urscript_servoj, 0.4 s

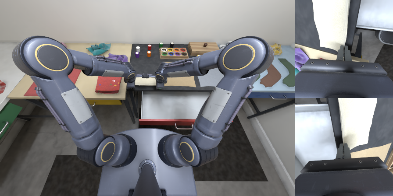R joints -13 36 10 108 -54 38 -28, 490 -73 836, 32 0 -95, 95 -1 32, 2. L joints -13 34 6 109 -52 36 -34, 493 114 836, 32 0 -95, -95 0 -32, 2. Torso joints 427. Base. Head 0 60. Camera 40 14 1426, 50 -1 -87, 0 -100 1
servoj([-0.2283, 0.6296, 0.1703, 1.8835, -0.9507, 0.6591, -0.4830]) # right
rq_move(250) # right
servoj([-0.2331, 0.5942, 0.0977, 1.8970, -0.8992, 0.6283, -0.5892]) # left
rq_move(251) # left
set_torso([0.427])
set_base([0.000, 0.000, 0.0000])
set_head([0.0008, 1.0479])

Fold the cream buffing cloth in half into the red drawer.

servoj([-0.1986, 0.5261, 0.2620, 1.8952, -0.7827, 0.8132, -0.6087]) # right
rq_move(242) # right
servoj([-0.2085, 0.4933, 0.1909, 1.9030, -0.7431, 0.7967, -0.7041]) # left
rq_move(255) # left
set_base([0.000, 0.000, -0.0001])
